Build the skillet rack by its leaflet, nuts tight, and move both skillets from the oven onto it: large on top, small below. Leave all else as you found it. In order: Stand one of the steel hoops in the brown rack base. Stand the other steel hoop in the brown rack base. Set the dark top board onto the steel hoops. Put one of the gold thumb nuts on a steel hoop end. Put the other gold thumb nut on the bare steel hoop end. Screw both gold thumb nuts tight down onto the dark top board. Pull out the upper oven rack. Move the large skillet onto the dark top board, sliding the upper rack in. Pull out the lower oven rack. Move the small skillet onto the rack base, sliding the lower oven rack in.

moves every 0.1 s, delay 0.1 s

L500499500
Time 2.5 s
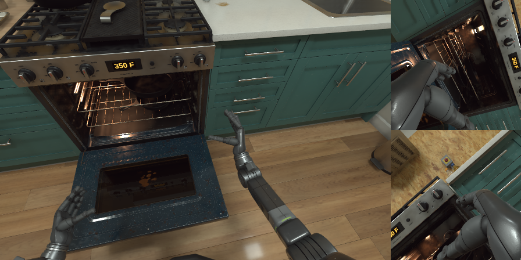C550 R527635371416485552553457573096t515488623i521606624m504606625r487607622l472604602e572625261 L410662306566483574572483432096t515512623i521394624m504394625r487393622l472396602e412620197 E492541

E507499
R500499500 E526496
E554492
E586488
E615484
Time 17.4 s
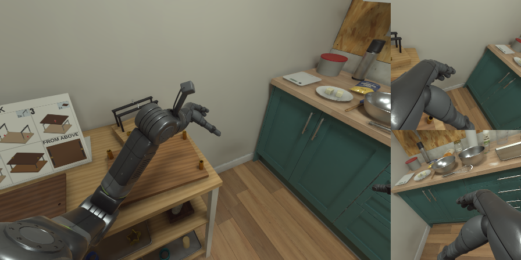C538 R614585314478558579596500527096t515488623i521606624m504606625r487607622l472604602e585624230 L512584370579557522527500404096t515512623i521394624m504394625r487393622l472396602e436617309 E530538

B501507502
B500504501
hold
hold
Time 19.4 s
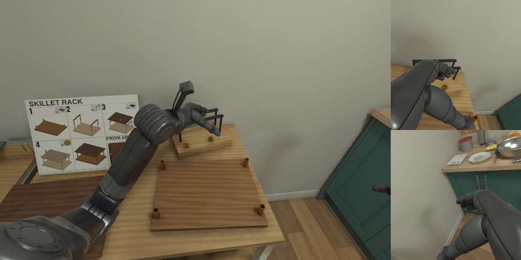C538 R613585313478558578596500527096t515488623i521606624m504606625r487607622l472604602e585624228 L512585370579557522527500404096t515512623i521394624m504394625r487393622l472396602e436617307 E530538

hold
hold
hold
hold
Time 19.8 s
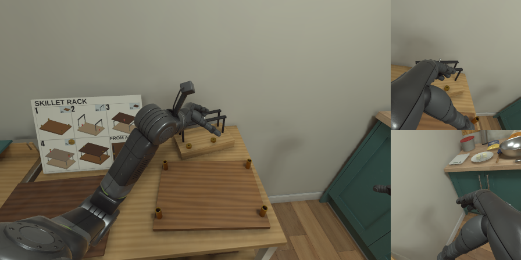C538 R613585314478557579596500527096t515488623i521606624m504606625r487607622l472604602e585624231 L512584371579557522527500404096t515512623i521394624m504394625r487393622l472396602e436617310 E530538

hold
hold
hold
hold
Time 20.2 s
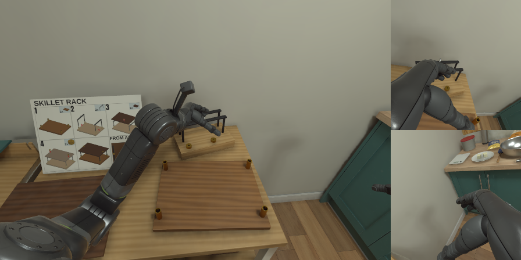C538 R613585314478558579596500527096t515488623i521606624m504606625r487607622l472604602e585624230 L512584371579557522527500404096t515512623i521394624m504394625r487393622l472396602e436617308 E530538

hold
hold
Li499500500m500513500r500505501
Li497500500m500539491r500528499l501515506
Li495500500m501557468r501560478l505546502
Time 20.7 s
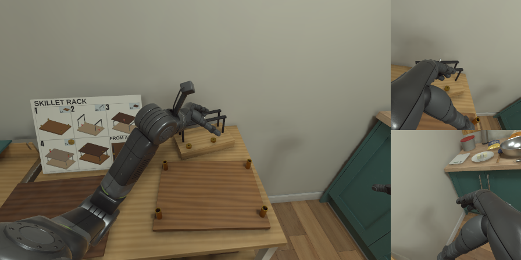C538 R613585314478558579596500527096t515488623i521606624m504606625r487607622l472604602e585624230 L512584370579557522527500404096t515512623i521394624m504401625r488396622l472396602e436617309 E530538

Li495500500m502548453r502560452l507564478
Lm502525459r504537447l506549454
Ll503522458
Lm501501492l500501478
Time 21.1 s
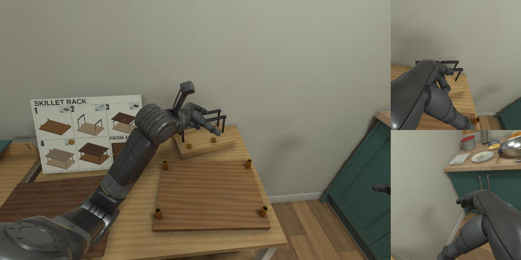C538 R613585314478558579596500527096t515488623i521606624m504606625r487607622l472604602e585624230 L512584370579557522527500404072t515512623i515395624m506456579r490460573l478463574e436617309 E530538

Lr500499497l500499493
Lm500500499r500500499l500499497
Ll501500497
hold
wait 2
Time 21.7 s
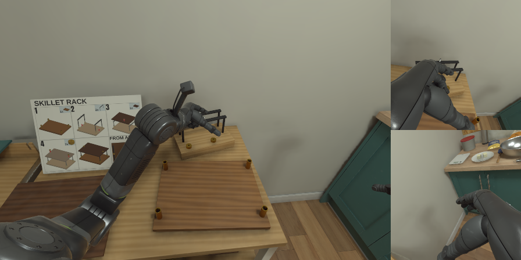C538 R613585314478558579596500527096t515488623i521606624m504606625r487607622l472604602e585624230 L512584371579557522527500404072t515512623i515395624m506457574r490460566l479461560e436617309 E530538

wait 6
L500500501i500502501
L499504510500499502500t500494502i500512502
L499508521499498504500t500489502i500517502
L499513533498497506500t500489501
L498517541498496507500t500488500i500510500
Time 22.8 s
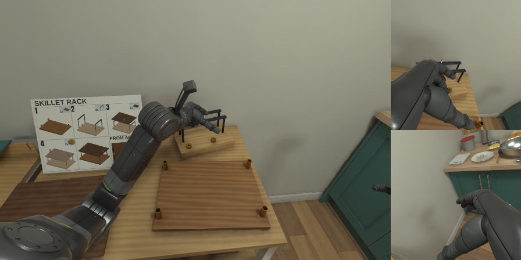C538 R613585314478558579596500527096t515488623i521606624m504606625r487607622l472604602e585624230 L512589381575562523530500405053t515501625i515411626m506457574r490460566l479461560e437615311 E530538

L497519544498495508500t500491499i500510499
L497519544498495508500t500490500i500510500
L498518544497495507500t500488500i500510500
L498519545497495507500t500488500i500505500
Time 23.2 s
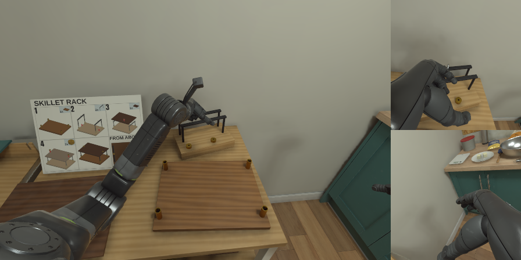C538 R613585314478558579596500527096t515488623i521606624m504606625r487607622l472604602e585624230 L510597399566571525536499407034t515489625i515423626m506457574r490460566l479461560e441611317 E530538

L498518545497495508500t500495500i500501500
L498518542498495508500t500492499i501511498m500500499r500499499l500499499
L498515536498496506500t500501500i500501500m499500500l500499500
L499511527498497505500t500499500i500502500m499500500
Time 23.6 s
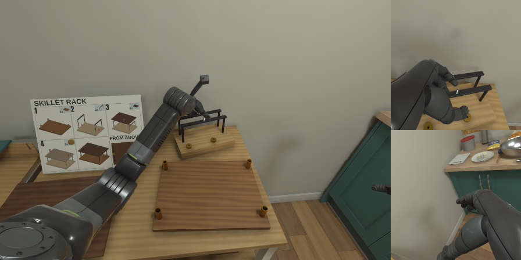C538 R613585314478558579596500527096t515488623i521606624m504606625r487607622l472604602e585624230 L509605416558578525541499409025t515483624i516428625m506457574r490459566l479461559e448605323 E530538

L499505515t500499500i499496500m500500501
Lr500500501
Ll500501500
Li500499500
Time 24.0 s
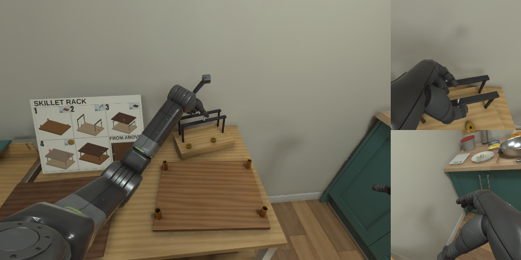C538 R613585314478558579596500527096t515488623i521606624m504606625r487607622l472604602e585624230 L509606418556579525542500409025t515481624i515426625m506457575r490459566l479461560e450603325 E530538

hold
hold
L500508500t500498500i500501500e497501499
L501517501t500496500i500503500
L500520501t500496500
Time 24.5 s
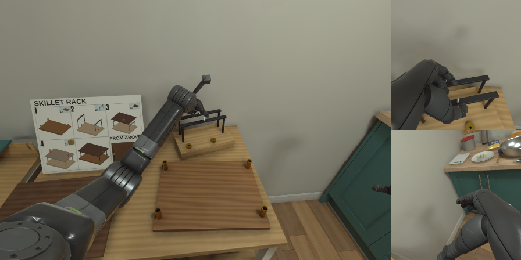C538 R613585314478558579596500527096t515488623i521606624m504606625r487607622l472604602e585624230 L509609418556579525542500409024t515480624i515426625m506457575r490459566l478461560e449603325 E530538

L501517500t500496500i500503500
L500515499t500496500i500503500
L500514499
L500508499t500497500i500503500
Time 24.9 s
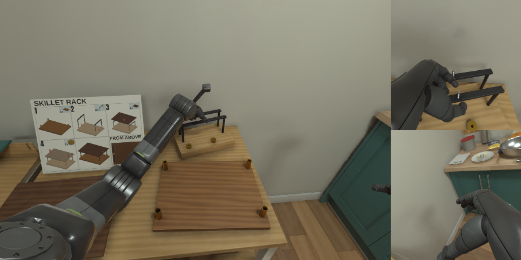C538 R613585314478558579596500527096t515488623i521606624m504606625r487607622l472604602e585624230 L509616419556579525542500409018t516476624i515429625m506457575r490459566l478461560e449606323 E530538

L500502499t499497500i499503500
Lt499497500
Lt500496500i500503500
Lt500496500i500504500
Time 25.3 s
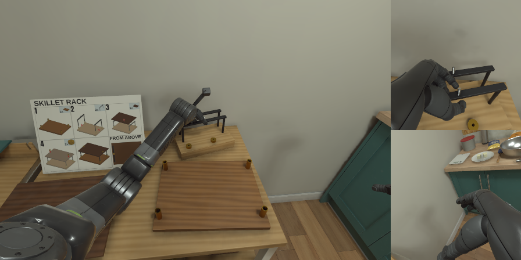C538 R613585314478558579596500527096t515488623i521606624m504606625r487607622l472604602e585624230 L509618419556579526542500409013t515472624i515432625m506457575r490459566l478461560e449606322 E530538

Lt500496500
Lt500497500i500504500
Lt500497500i500504500
Lt500496500i500504500
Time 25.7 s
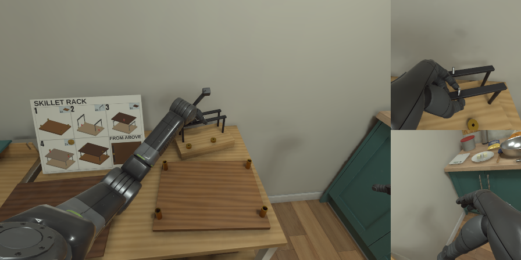C538 R613585314478558579596500527096t515488623i521606624m504606625r487607622l472604602e585624230 L509618419556579526542500409006t515468624i515436625m506457575r490459566l478461560e449606322 E530538

Li500504500
Lt500501500i500502500
Lt500493498i501507498m500500499r500500499l501500499
Lt502484494i503515494m500500497r500500497l501500497
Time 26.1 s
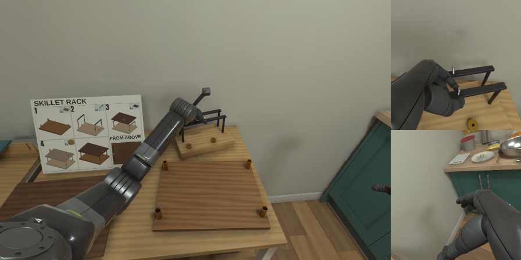C538 R613585314478558579596500527096t515488623i521606624m504606625r487607622l472604602e585624230 L509618419556579526542500409004t515467624i515439625m506457574r490459566l479461559e449606322 E530538

Lt503477491i504520492
L500498498m500500497r500500497
Lt502479492i503520492m500500497r500500497l501499497
Lm500500497
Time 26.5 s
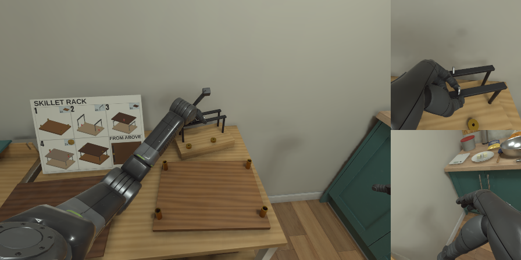C538 R613585314478558579596500527096t515488623i521606624m504606625r487607622l472604602e585624229 L509618419556579525542500409002t516465624i517440625m506456571r490460563l479461556e449606322 E530538

Lm500500497r500500497
Lt502479492m500500497r500500497l500500498
L500492499
L500481499m500500497r499500497l500500498
L500470499
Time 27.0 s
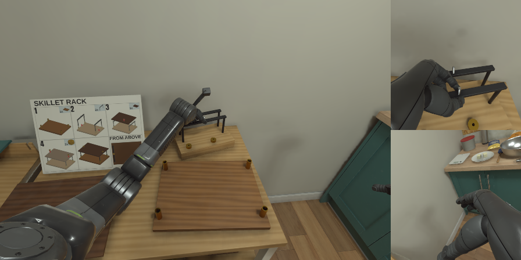C538 R613585314478558579596500527096t515488623i521606624m504606625r487607622l472604602e585624229 L509616419556579525542499409002t515465624i517440625m506456567r491460559l479460553e449605323 E530538

L499464498t503479492m500500497r499499498l500499499
L497463496500502500500
L495459492501506500500
L490466484500513500500m500499499r500499499l500499499e480490505
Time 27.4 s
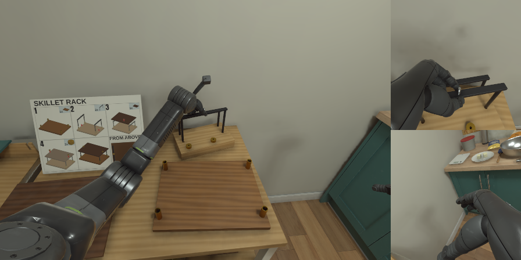C538 R613585314478558579596500527096t515488623i521606624m504606625r487607622l472604602e585624229 L508604418556579524540500408002t515465624i517440625m506456564r490459557l479459552e449601326 E530538

L484479474500521500500e466496498
L480491468500527500500e459500492
L478496465500529500500t505479492r500498499
L479497466500530500500
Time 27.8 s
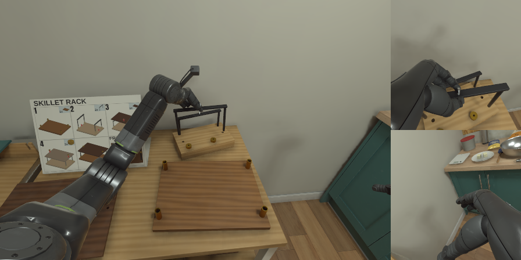C538 R613585314477558579596500527096t515488623i521606624m504606625r487607622l472604602e585624229 L502596407561579507512500401002t515465624i517440625m506455563r490458556l478459551e434600324 E530538

L480498465500530500500
L481497466500530499500
L481497465499529499500
L480497466499529500500
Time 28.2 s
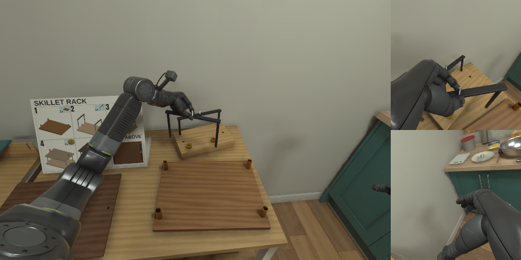C538 R613585314478558579596500527096t515488623i521606624m504606625r487607622l472604602e585624230 L494596393559579482471500404002t516465624i517440625m506455563r490457556l478459551e423599320 E530538

L480498465500529500500
L481497465500530499500
L482498465499530500500
L482498465499530500500
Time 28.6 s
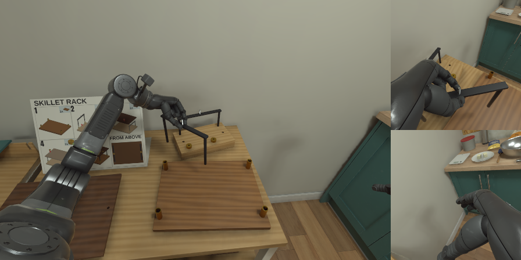C538 R613585314478558579596500527096t515488623i521606624m504606625r487607622l472604602e585624230 L486596378547579461435501424002t516465624i517440625m506455563r490457556l478459551e418597319 E530538

L482498465500529500500
L482498464500529500500e493493500
L482498464499529500500e487487500
L483498465499528500500e483482500
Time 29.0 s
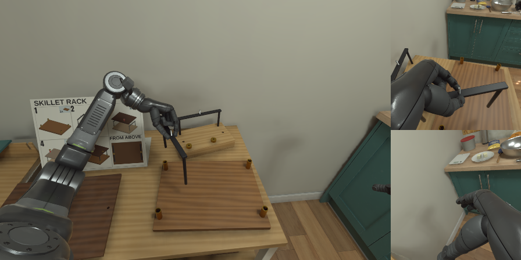C538 R613585314478558579596500527096t515488623i521606624m504606625r487607622l472604602e585624229 L477595362525579444408500460002t516465624i517440625m506455563r490457556l478459551e414593319 E530538

L484499468499526500500e482480500
L488502475499520500500e485483499
L493506484499512500500e490490498
L497508493499505500500e494495498
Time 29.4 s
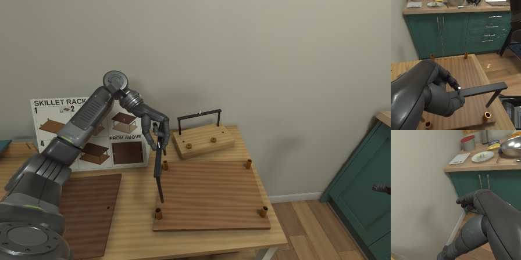C538 R613585314478558579596500527096t515488623i521606624m504606625r487607622l472604602e585624230 L472597352508579439401500488002t516465624i517440625m506455563r490457556l478459551e408587318 E530538

L500510497e495497498
L500508499e496498498
hold
hold
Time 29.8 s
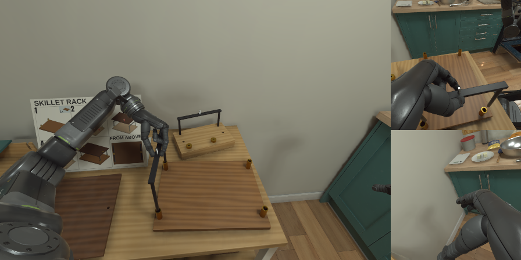C538 R613585314478558579596500527096t515488623i521606624m504606625r487607622l472604602e585624229 L471600351507578438401500489002t516465624i517440625m506455563r490457556l478459551e407586317 E530538

hold
L499500499503500500500
L498503500504500500500
L498502500503500500500t505479492
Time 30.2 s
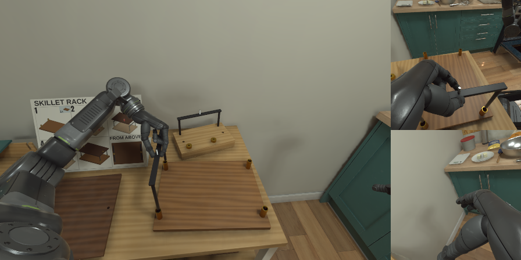C538 R613585314478558579596500527096t515488623i521606624m504606625r487607622l472604602e585624230 L471602352507580441401501489002t516465624i517440625m506455563r490457556l478459551e406586317 E530538

hold
hold
hold
hold
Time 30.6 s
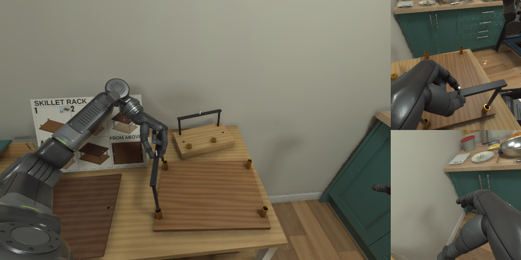C538 R613585314478558579596500527096t515488623i521606624m504606625r487607622l472604602e585624230 L470602352507581442401501489002t518465624i517440625m506455563r490457556l478459551e406586317 E530538

L501498499500503499500
L501498499500505498500
L501498499500505497500
L501498499500505497500e502497503
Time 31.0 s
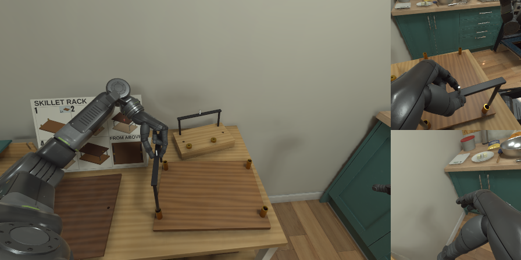C538 R613585314478558579596500527096t515488623i521606624m504606625r487607622l472604602e585624229 L470602352506581441400503494002t518465624i517440625m506455563r490457556l478459551e407587317 E530538

hold
hold
hold
L501498499
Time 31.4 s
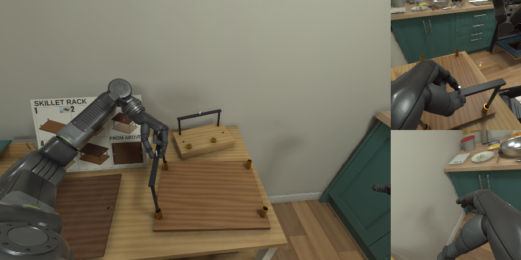C538 R613585314478558579596500527096t515488623i521606624m504606625r487607622l472604602e585624229 L471602352506581441400505497002t518465624i517440625m506455563r490457556l478459551e407586318 E530538

Lt501479492
L501499499500501499500
L500501499500502498500
L500501499500502498500
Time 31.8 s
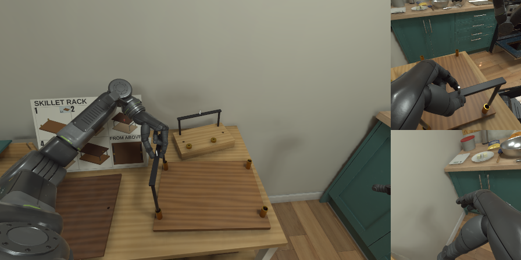C538 R613585314478558579596500527096t515488623i521606624m504606625r487607622l472604602e585624229 L471603352506580441400506498002t517465624i517440625m506455563r490457556l478459551e408587318 E530538

L500500499
hold
hold
hold
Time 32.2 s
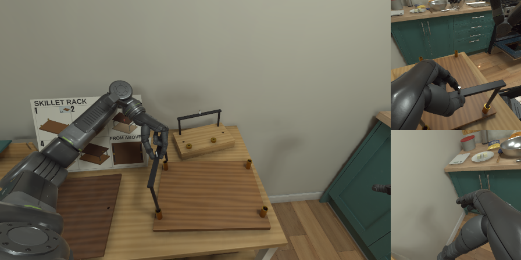C538 R613585314478558579596500527096t515488623i521606624m504606625r487607622l472604602e585624229 L471603352506580441400507499002t517465624i517440625m506455563r490457556l478459551e408587318 E530538

L500495498499498501500
L500494498498496503500
L500494498
hold
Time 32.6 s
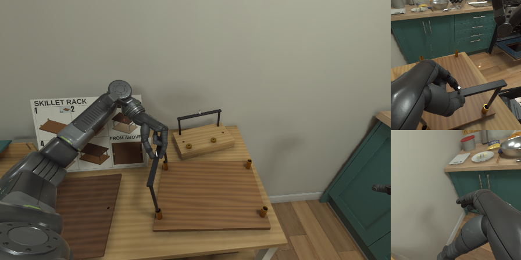C538 R613585314478558579596500527096t515488623i521606624m504606625r487607622l472604602e585624229 L470602352506579439400504495002t517465624i517440625m506455563r490457556l478459551e407586318 E530538

hold
hold
L501500500501499500500
L501501500
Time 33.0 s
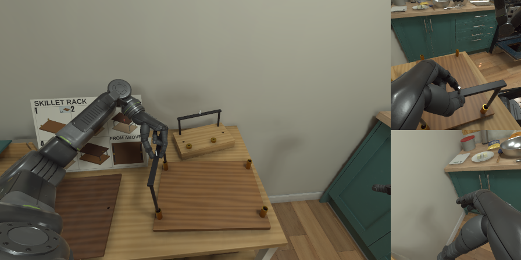C538 R613585314478558579596500527096t515488623i521606624m504606625r487607622l472604602e585624229 L470602352506579440400504495002t517465624i517440625m506455563r490457556l478459551e407586318 E530538

L501501499501499500500
hold
hold
L500497499
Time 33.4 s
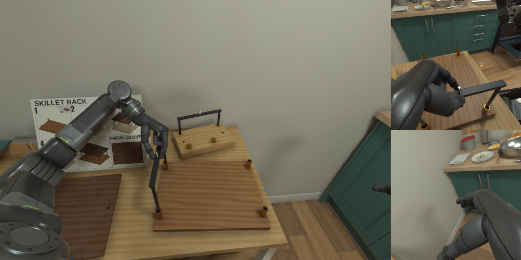C538 R613585314478558579596500527096t515488623i521606624m504606625r487607622l472604602e585624229 L471603352507580441400504494002t517465624i517440625m506455563r490457556l478459551e407586317 E530538

hold
hold
L499498499
L499498498500499500500
